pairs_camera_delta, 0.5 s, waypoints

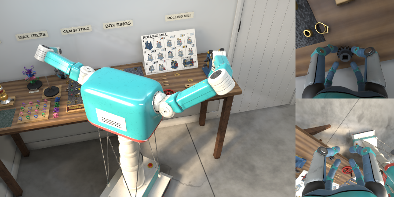R 397 -69 1589, 4 74 67, -99 9 -4, 35, tips 0 -25 123, 24 0 123, 0 24 123, -24 0 123. L -663 -184 2085, 5 74 67, -76 47 -46, 48, tips 0 30 123, 31 0 123, 0 -31 123, -31 0 123. Base. Camera 1252, -5 -74 -67

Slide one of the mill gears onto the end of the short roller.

R: grip=-1 index index_x=-1 index_y=+0 index_z=+0 middle middle_x=+0 middle_y=+0 middle_z=+0 ring ring_x=+1 ring_y=+0 ring_z=+0 | L: position x=+0 y=+2 z=+2 rotation rx=+0.1 ry=+0.0 rz=+0.0 grip=-18 thumb thumb_x=+0 thumb_y=-10 thumb_z=+0 index index_x=-9 index_y=+0 index_z=+0 middle middle_x=+0 middle_y=+9 middle_z=+0 ring ring_x=+9 ring_y=+0 ring_z=+0 | base forward=+0 left=+0 turn_left=+0.0
